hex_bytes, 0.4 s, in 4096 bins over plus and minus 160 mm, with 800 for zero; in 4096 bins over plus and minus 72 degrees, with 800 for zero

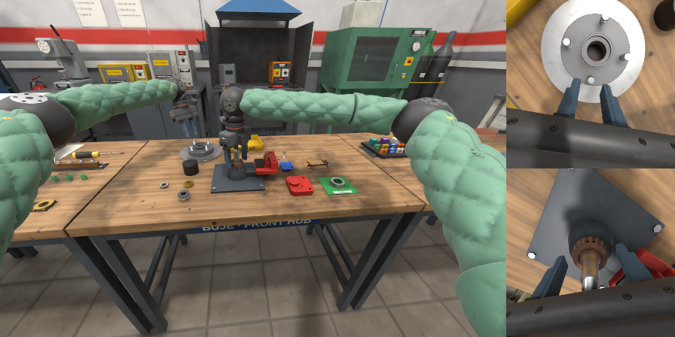R -60 336 595, 0 100 0, 64 0 77, 72. L -294 327 834, 24 95 -20, -64 0 -77, 30. Base. Head -6 31. Camera 410, 0 53 85, 100 0 0

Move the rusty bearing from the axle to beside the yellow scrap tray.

8017FF7FF7F6805800EAD800800800800800800BA2800800800800800
